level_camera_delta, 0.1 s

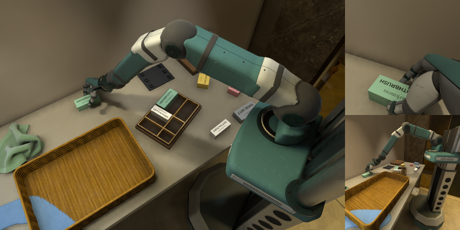R -367 850 640, -45 85 -27, -52 0 86, 26, tips 15 18 125, 15 74 125, 6 43 74. Base. Camera 1704, 0 84 55, 100 0 0

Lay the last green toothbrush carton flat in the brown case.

R499500500503494494485t500504499i500494499m500500497 B500500500
